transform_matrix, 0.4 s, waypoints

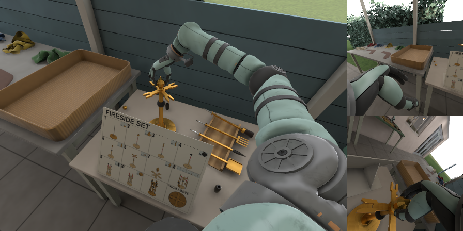R 544 -372 308, -1 -1 -100, 61 79 -2, 27, tips 13 20 104, 20 59 105, 6 60 105. L 459 358 322, -11 -64 -76, -99 17 0, 46, tips 13 -10 105, 18 -68 105, 3 -69 105. Base. Head -39 44. Camera 94 -52 703, 51 -46 -73, -63 -78 5
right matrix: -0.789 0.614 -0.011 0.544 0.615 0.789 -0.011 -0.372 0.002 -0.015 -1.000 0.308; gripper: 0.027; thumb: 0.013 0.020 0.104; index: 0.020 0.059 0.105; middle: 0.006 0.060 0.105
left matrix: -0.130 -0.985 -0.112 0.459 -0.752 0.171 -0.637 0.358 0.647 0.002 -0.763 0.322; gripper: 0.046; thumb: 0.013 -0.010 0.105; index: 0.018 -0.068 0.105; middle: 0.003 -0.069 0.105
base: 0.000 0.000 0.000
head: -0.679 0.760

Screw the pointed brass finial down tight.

right matrix: -0.092 0.996 -0.006 0.545 0.996 0.092 -0.006 -0.371 -0.006 -0.006 -1.000 0.308; gripper: 0.012; thumb: 0.013 0.038 0.099; index: 0.019 0.050 0.103; middle: 0.005 0.051 0.102
left matrix: -0.129 -0.985 -0.112 0.459 -0.752 0.171 -0.636 0.358 0.646 0.002 -0.763 0.321; gripper: 0.047
